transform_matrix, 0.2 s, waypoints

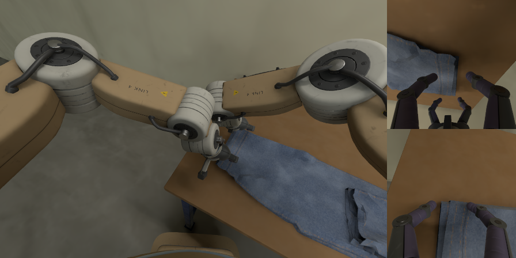R 541 -155 849, 53 -38 -76, -42 -89 15, 57, tips 0 -37 146, 0 37 147. L 395 -73 853, 37 -31 -87, 41 90 -15, 53, tips 0 35 146, 0 -34 147. Base. Head 3 49. Camera 104 4 1319, 66 4 -75, 6 -100 0
right matrix: 0.735 -0.421 0.531 0.541 -0.238 -0.894 -0.379 -0.155 0.635 0.153 -0.758 0.849; gripper: 0.057; thumb: 0.000 -0.037 0.146; index: 0.000 0.037 0.147
left matrix: -0.831 0.414 0.371 0.395 0.308 0.898 -0.313 -0.073 -0.463 -0.146 -0.874 0.853; gripper: 0.053; thumb: 0.000 0.035 0.146; index: 0.000 -0.034 0.147
base: 0.000 0.000 0.000
head: 0.058 0.848

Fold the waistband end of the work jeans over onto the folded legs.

right matrix: 0.737 -0.424 0.526 0.539 -0.235 -0.891 -0.390 -0.156 0.633 0.164 -0.756 0.837
left matrix: -0.831 0.414 0.370 0.394 0.306 0.898 -0.317 -0.076 -0.464 -0.151 -0.873 0.840
